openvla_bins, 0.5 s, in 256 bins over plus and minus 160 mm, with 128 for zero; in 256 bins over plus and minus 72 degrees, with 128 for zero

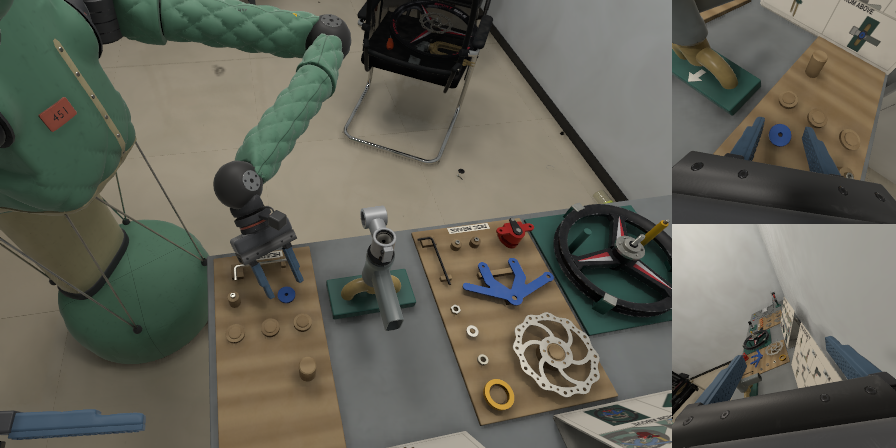R -137 188 255, 95 7 29, 7 89 -45, 110. L -101 116 813, 37 90 23, -83 43 -37, 54. Base. Camera 772, 5 -59 -81

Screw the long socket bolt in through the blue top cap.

128 128 128 128 128 128 255 128 131 131 128 128 128 123 128 128 128
